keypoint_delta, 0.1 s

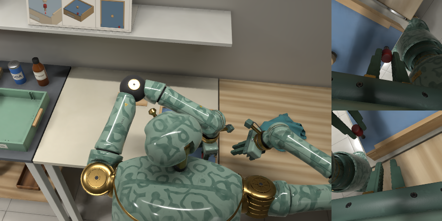R 287 1080 711, -57 79 24, 37 -1 93, 15. L 170 1096 699, -1 100 1, 14 1 -99, 20. Base. Camera 1213, 1 77 64, 100 -2 0

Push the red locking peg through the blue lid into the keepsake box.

R500500500 L500502499499500510501500492 B500500500
